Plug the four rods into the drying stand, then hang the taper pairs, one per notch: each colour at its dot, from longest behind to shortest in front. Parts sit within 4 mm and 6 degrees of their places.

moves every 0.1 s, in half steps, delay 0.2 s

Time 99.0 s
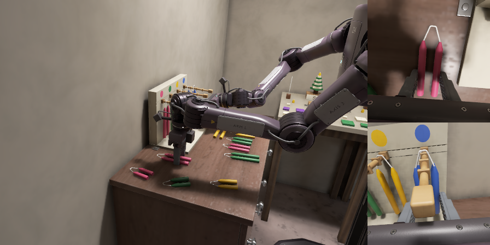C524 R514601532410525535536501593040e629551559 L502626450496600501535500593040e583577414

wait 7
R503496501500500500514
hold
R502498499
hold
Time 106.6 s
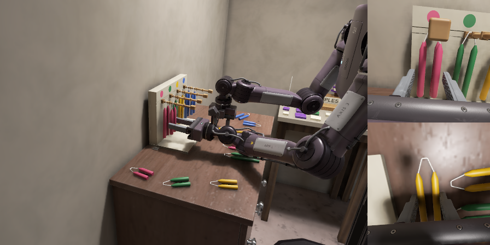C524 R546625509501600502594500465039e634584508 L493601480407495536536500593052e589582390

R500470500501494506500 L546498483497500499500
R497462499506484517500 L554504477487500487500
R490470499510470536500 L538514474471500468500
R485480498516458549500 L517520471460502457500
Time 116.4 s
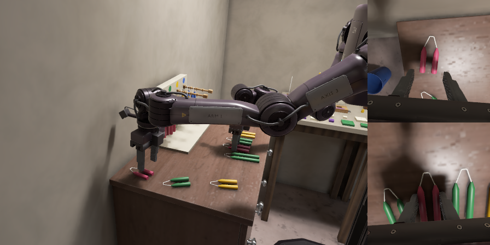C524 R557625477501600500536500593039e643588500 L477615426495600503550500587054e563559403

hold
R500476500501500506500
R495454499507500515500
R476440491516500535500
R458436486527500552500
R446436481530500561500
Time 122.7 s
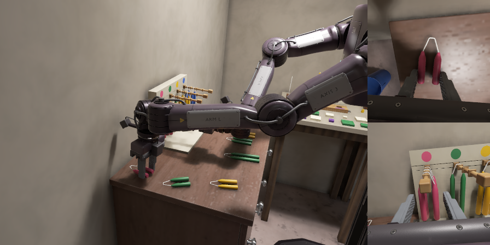C524 R505592476407499536536500593053e593536513 L476622426492600504551501586040e562559400

R587510515479502447500 L526466538515496547500
R581508533478500441500 L535468546515496552500
R573506540478498445500 L542466554517496555500
R568508543482498452500 L547468553519498554500
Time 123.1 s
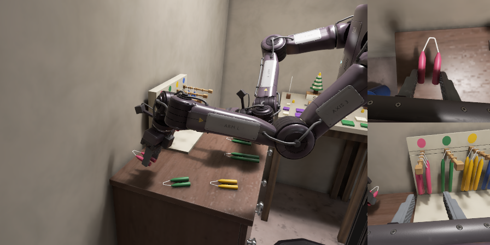C524 R521594473409521535536499593053e598537529 L478615431469595510548506588040e576573395

R565510545485498456500 L547474546519500547500
R563512546487500459500 L543480539518500541500
R562516549488500461500 L539482537515500536500
R565520552487498459500e612592427 L538482535514498534500
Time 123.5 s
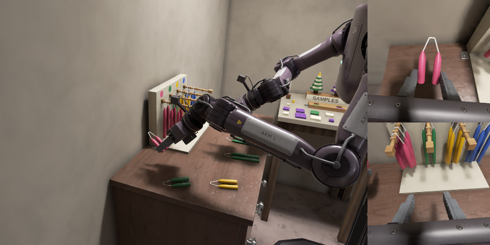C524 R538596482428564527534499594053e625564544 L488607443433571520541513590040e590578371

R573524558483500454500e601576405 L540482534516498535500e505490481
R580530566481500450500e582558393 L545480536517500536500e509504499
R584540568482498448500e559540389 L553476540520500540500
R575548562482498452500e534524395 L560474548523500545500
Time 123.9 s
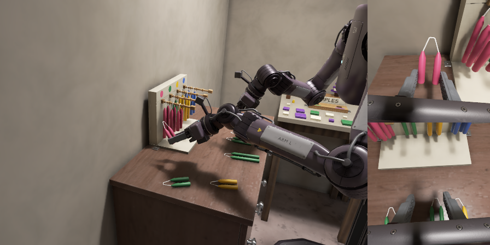C524 R553600493453586517533499595053e650584529 L496604451417549527537512592040e592573361

R556554545485500460500e511512414 L570472558529500551500
R536546527489500471500e494504445 L573472561530502549500
R515522509496500486500e491500477 L560474560526504538500
L541482548518504522500
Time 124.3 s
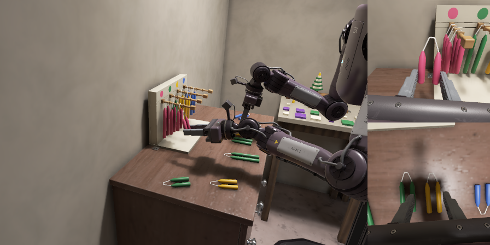C524 R567609506482598506531500595053e660591507 L507599459408520533535508593040e597579367

R502498499 L519490524508502509500
hold
hold
hold
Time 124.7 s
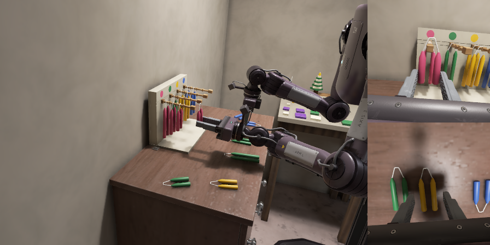C524 R570614508492600502531500595053e660591504 L518594470407492536536500593040e601584376

hold
L500500500
R500500500 L497502499
R499500498
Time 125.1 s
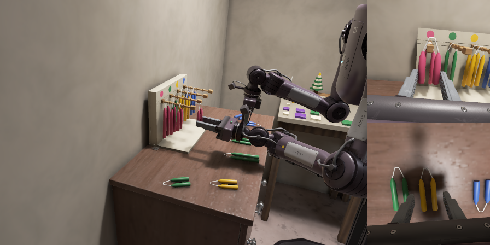C524 R570614508492600503531500595053e660591504 L518595470407492536536501593040e601584375

hold
hold
hold
R498530501e504500491 L489494505
R496560500e508500483 L473492509
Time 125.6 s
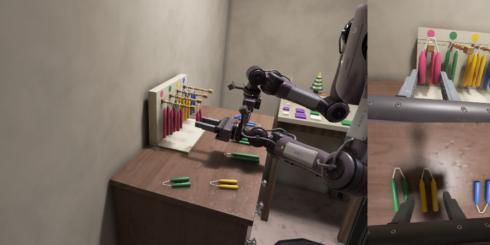C524 R570614508492600503531500595053e659591504 L517595470407492536536501593040e601584376

R499558498e509502488 L460492515
R502534499e504500495 L458496519
R503514501e501500497 L470502516
L484510508
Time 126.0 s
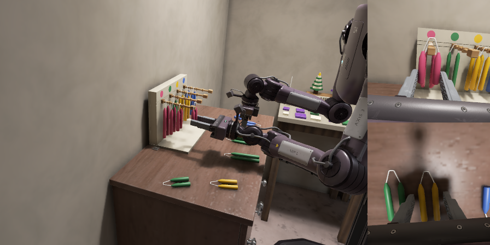C524 R569623508492600503531500595053e661591502 L512594472407492536536501593040e598584378

L495516503
R502498499 L499516503
L501510502
L502504499
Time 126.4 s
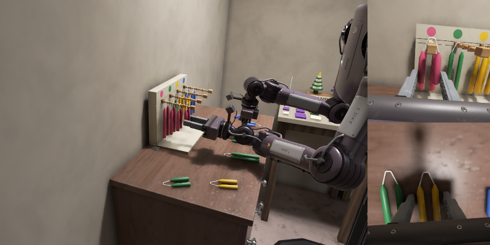C524 R569625508492600503531500595053e662591501 L507596474407492536536500593040e596584382

hold
R502498499500500500460
R502498499500500500460
R502500499500500500460
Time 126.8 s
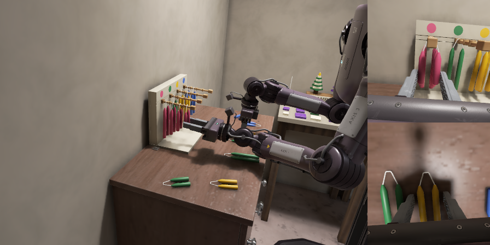C524 R569625508492600503531500595053e662591501 L507598475407492536536501593040e596584382

hold
R503498501500500500460
R503498501500500500490
R502498499500500500490
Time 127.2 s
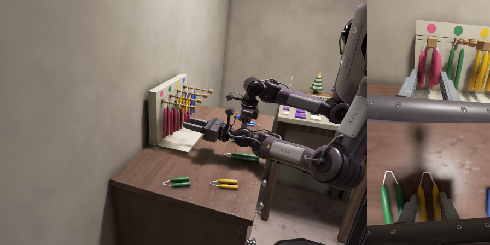C524 R569625507492600503531500595039e662591501 L507598475407492536536501593040e596584382

R502500499500500500490
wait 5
L503498501501500502513
hold
L503498501500500500500
hold
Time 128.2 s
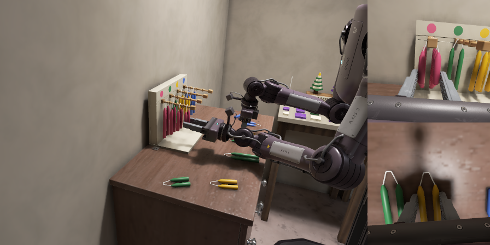C524 R569625508492600503531500595039e662591501 L507598475407492536536500593040e596584382

L502498499
hold
R498486501501500502500 L516498495499500498500
R492466502501500506500 L543500486497500495500
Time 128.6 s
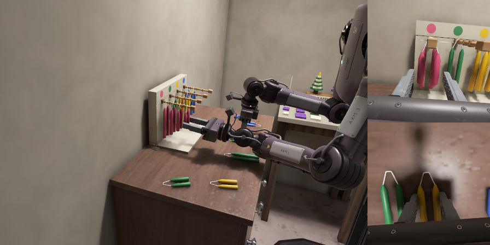C524 R569625508492600503531500595039e662591501 L507598475407492536536500593053e596584382

R471450502501500521500 L553504484493500481500
R436448499500500542500 L544510492488500458500
R416452497502502560500 L533514496483498442500
R414456497501502570500 L529514494481498439500e484490486
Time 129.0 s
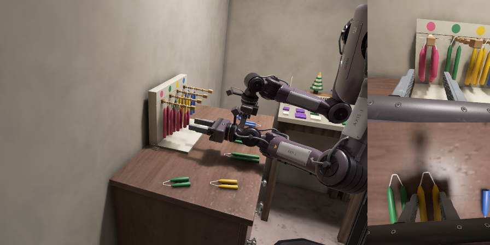C524 R566619508485599503531502595039e661591501 L514598472407500536536500593053e599584377

R421460494503502571500e541490594 L532516487481498439500e460476480
R434462489506504567500e530476634 L532516476482496440500e457470475
R450466491509504560500e513468625 L532518464483496445500e498492482
R463470492512504554500e497474584 L529516456483494449500e558530514
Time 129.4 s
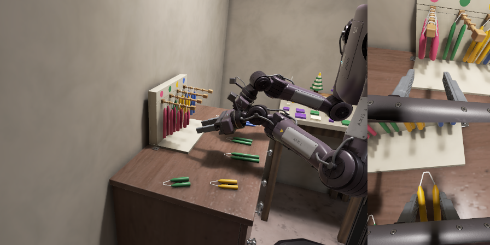C524 R547610507441581505528514595039e666590513 L520602471416544532534497594053e596581373

R471468494517506551500e487484543 L532516441485492448500e603556554
R476464496521510550500e480496510 L536520421484490444500e620556589
R479456496527514552500e476508480 L538526402484488444500
R482450497534518556500e470514459 L536528387485488446500
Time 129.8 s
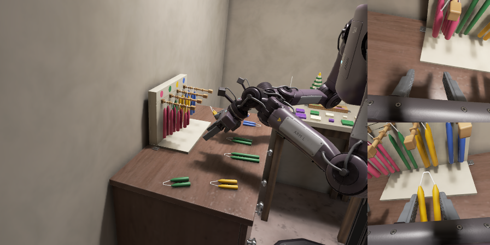C524 R538603505414550513525517595039e667585532 L527605461440577522528495596053e605585375

R484450500537520553500e466514455 L536530382487488447500e551510598
R482458504533518543500 L532530380488486453500e522502574
R484470505523512530500 L528532392488486461500e502500541
R494486501511506514500 L522530414490490469500e490500525
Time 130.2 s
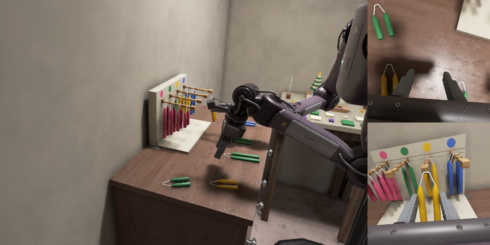C524 R533593505405508531531506595039e661587526 L535611438475596509518496598053e625591397

L515522444492492479500e486500516
L505508478e490500506
R503498501 L501500497e493500500
L499498503500500500500e493500497
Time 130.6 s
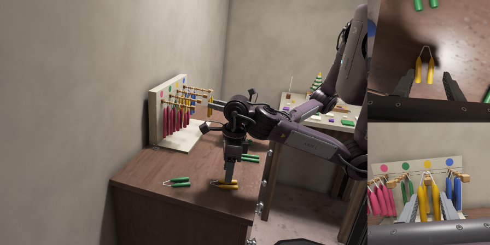C524 R531589505407491536536500593039e656588522 L540618418499600501509499600053e625591404

hold
L500498500
hold
R495498503 L502508499
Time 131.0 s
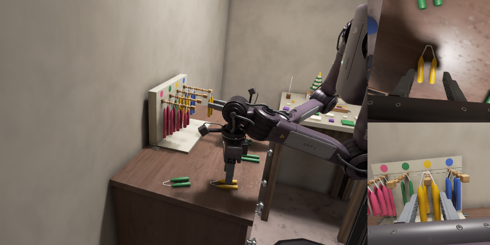C524 R531589505407491536536500593039e656588522 L540618418500600500509500600053e625591404

R482498509 L501524497
R468498513 L502532496
R455498518 L502530496
R449496520501498502500 L502522499500500500460
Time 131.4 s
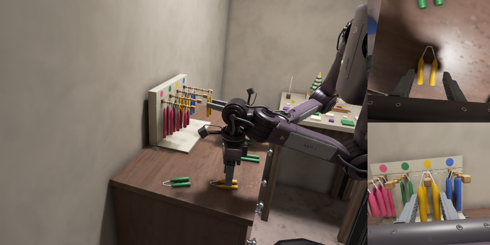C524 R529589506407491536536500593039e655588522 L540621417500600500509500600053e625591403

R448494522 L503508501500500500460
R458498519 L503500501501500502460
R476508510 L503498501
R491514505 L503498501500500500460
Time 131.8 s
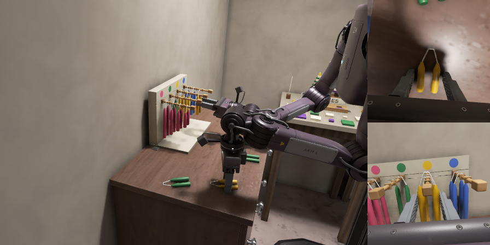C524 R518589511407490536536500593039e647586521 L540626417500600500509500600053e627591402

R498518501 L503498501500500500490
R501516502 L502498499500500500490
L502498499500500500490
hold
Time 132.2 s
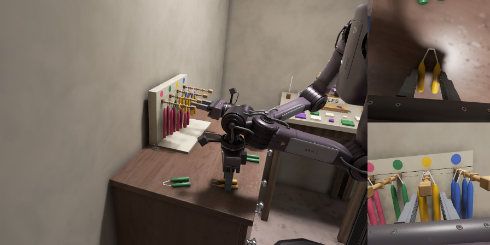C524 R514592512407490536536500593039e644586520 L540626417500600500509500600039e627591403

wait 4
R502498499500500500514
hold
hold
hold
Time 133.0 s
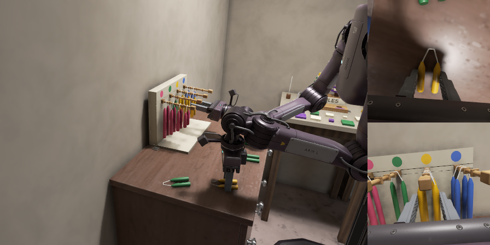C524 R514593512407491536536500593039e644586520 L540626417500600500509500600039e627591403

R507498500 L501494502
R531498490 L495478508500500504500
R561500484497496495500 L488462519500500512500
R581504502483488487500 L481458549496504528500
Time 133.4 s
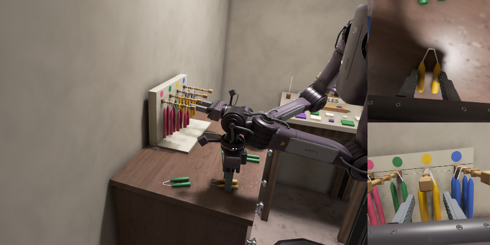C524 R514593512407491536536500593053e644586520 L540625417500600500509500600039e627591403

R585506528465480481500 L475460581494506544500
R577506545443478483500 L478462602495508550500
R563508553426484487500 L481464610498510550500
R552512555421490485500 L486468607500510547500
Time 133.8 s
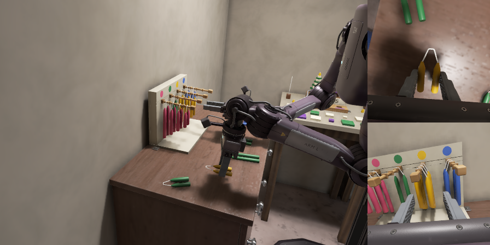C524 R529594513404503528528510595053e661585531 L535617427480598498511505599039e625591394

R548512552421496482500 L490474598502510541500
R548512552421502478500 L494476590504508537500
R549512550422506475500 L497474584508508535500
R549514550424510471500 L499474578508508533500
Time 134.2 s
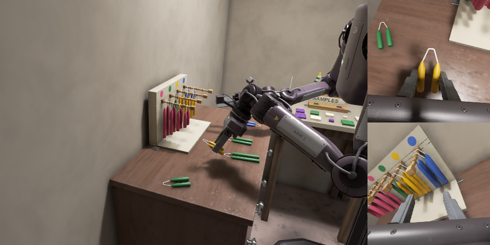C524 R542596524404526511525558577053e679574548 L532610451447585499515511598039e600582372

R550516547425514469500 L499474575508508533500
R549518545427518465500 L498474577509510534500
R547518546429522461500 L497472579512512535500
R546518545434526458500 L502472583513512537500
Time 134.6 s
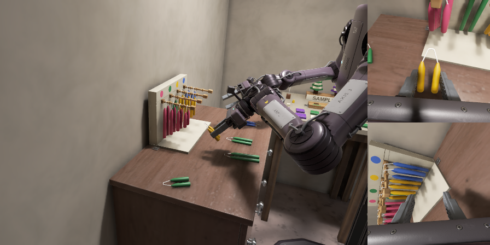C524 R552599535412548497544584532053e688561558 L531605469427568506518510598039e571564375

R546518540440528455500 L504470587517512539500
R547520539442532451500 L504464591522516547500
R546522537443536448500 L504462594525518553500
R544524534448540445500 L500464577524516551500
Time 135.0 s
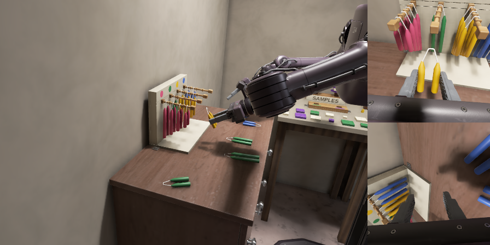C524 R562604545428568483570569481053e687553564 L531599487412543519524506597039e553541397

R542526526454540444500 L502470553520514544500
R530524514463536450500e443502511 L501482525512508528500
R520524506472532461500e452492513 L500492504
R512514500484520477500e470492509 L501498495501500502500
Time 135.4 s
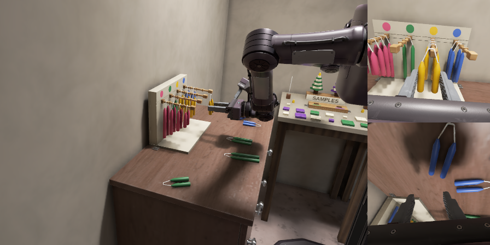C524 R572609554452583471577523440053e679553566 L531591505406503535535501594039e556524429

R505504497
hold
R502498499500500500500
hold
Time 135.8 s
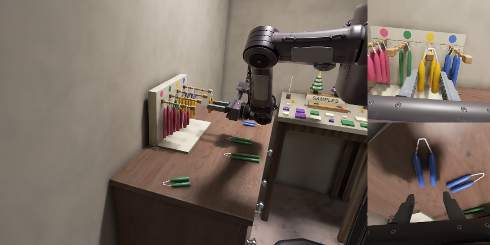C524 R575613555463587466568500427053e673551568 L531591506407497536536500593039e557523432

hold
hold
hold
R501498495 L501498495
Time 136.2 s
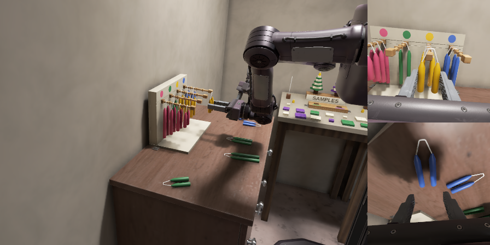C524 R575613555464587466568500427053e673551568 L531591506407498536536500593039e557523432

hold
hold
hold
R502530499 L487494501
R501560502 L469490507
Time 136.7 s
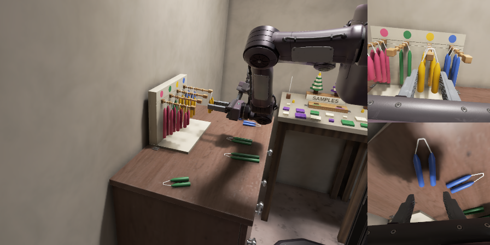C524 R575613555464587466568500427053e673552568 L531591506407498536536500593039e557523432

R500554500 L457490514
R502532499 L456496515
R503514498 L467502508
L483510503
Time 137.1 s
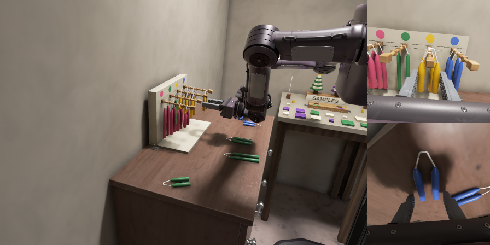C524 R575623555464587466568500427053e672555566 L524589508407497536536500593039e557522431

R502498496 L494516501
L499518498
L501512497
hold
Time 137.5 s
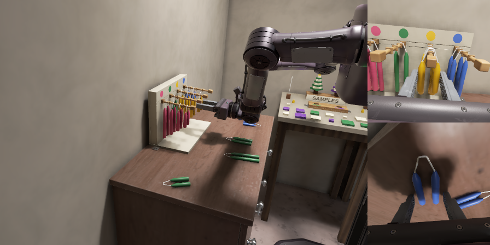C524 R575624555463587466568500427053e673555566 L520592510407497536536500593039e558524432

hold
R501498497500500500460
R501498497500500500460
R502498499500500500460
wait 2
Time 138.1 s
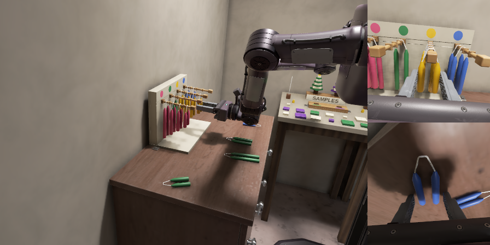C524 R575624555464587466568500427053e672555566 L520593510407498536536500593039e558525433

R502496496502500499460
R502496496502500499490
R501498497501500502490
R501498497501500502490
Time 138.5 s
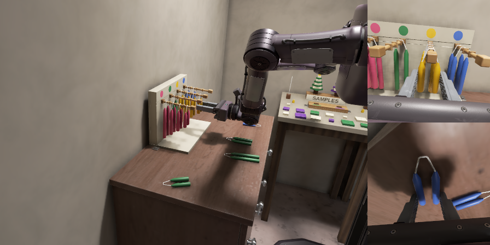C524 R575624555464587466568500427040e672555566 L520593510407498536536500593039e558525433

R503498498500500500500
hold
R501498497
hold
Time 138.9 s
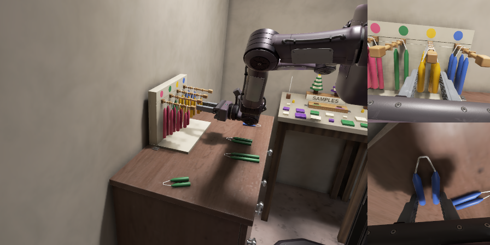C524 R575624555464587466568500427040e673555566 L520593510407498536536500593039e558525433

hold
hold
L501498497500500500514
hold
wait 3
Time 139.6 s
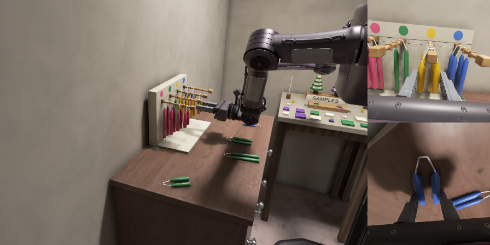C524 R575624555464587466568500427040e672555566 L519593510407498536536500593040e558525433

hold
R501488497501498502500 L518498491
R500472496506494506500 L547498481
R494464490517484513500 L548508456502500485500
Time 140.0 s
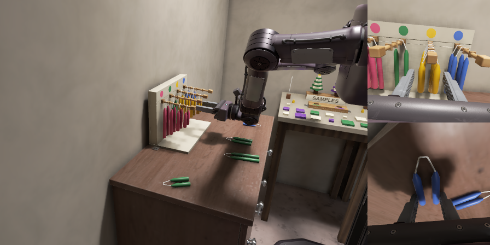C524 R575624555464587466568500427040e672555566 L519593510407498536536500593053e558525433

R482470478533470524500 L526524428508500460500
R467476466548458532500 L503534405512500443500
R461480458556452534500 L498538393514500438500
R458478455559450532500 L503538393512500436500
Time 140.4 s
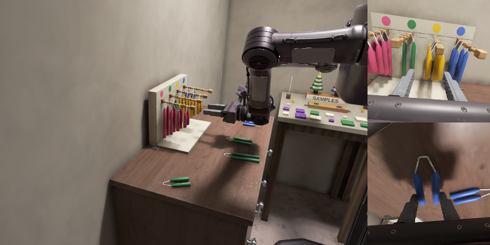C524 R573619554460587471574512434040e675553567 L527595503407506536536496593053e554523425

R459476452562450528500 L512538397509502438500e499502325
R459474452564452524500 L520536403505502439500e523518327
R459474452565452521500 L527534411499502437500e539524345
R460472450565452519500 L535532415492504437500e539508387
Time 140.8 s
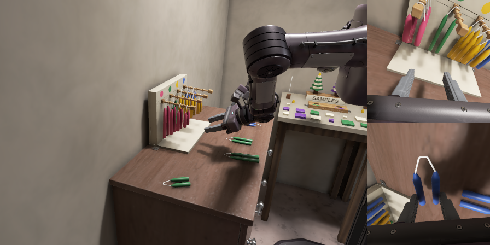C524 R563614544445583492583553486040e675553567 L528604478422548539527470592053e549521390

R460470450568454515500 L544530422485508437500e528488431
R459468452568456512500 L556526438478510436500e510480478
R460468454569456509500 L566522455468514435500e487480522
R462470457569458505500 L576514475460518438500e469478564
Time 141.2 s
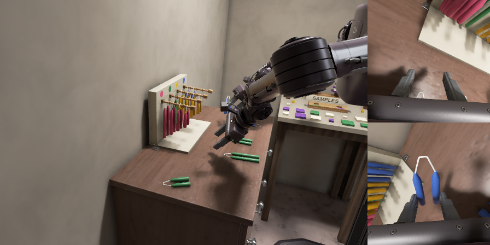C524 R554608533434574511570557543040e669557565 L536611460454580538514464592053e557522364

R463470462568462503500 L583504494455522441500
R464472475562468502500 L577496511455524450500
R468480489552474501500 L565494521463522462500
R477488497538482500500 L545492520474514476500e485486598
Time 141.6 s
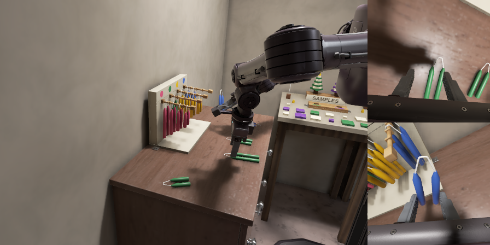C524 R545602524426562524548525584040e657556566 L552615454500599516514484598053e552518374

R492494495 L522494510487506489500
hold
hold
hold
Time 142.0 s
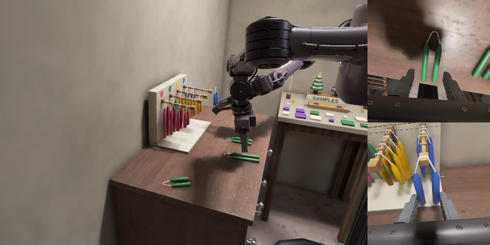C524 R539599523422555530536500593040e646549567 L561614457520598495523500597053e549516393

hold
hold
R503500501 L500500504
R503500501
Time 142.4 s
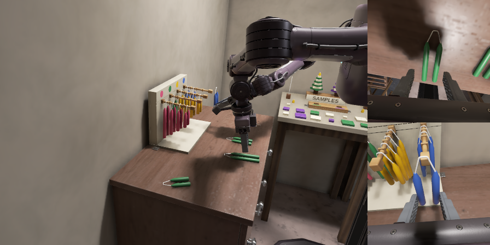C524 R540599522422555530536500593040e646550567 L561614457520598495523500597053e549516393

hold
hold
hold
R488496503 L507524500
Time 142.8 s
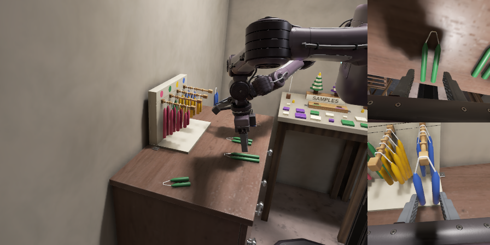C524 R540599523422555530536500593040e646550567 L561614458520598495523500597053e549516394

R471492511 L513548502502502499500
R456494515502500503500 L510548501
R448496518503500505500 L504534500
R442494519504500507500 L503522498
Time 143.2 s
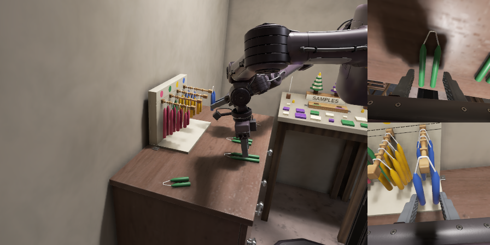C524 R535598524422554530536500593040e646551566 L562621458521598495524500597053e549519395

R446494519504500510500 L503514498
R463502513
R483510506
R494516501
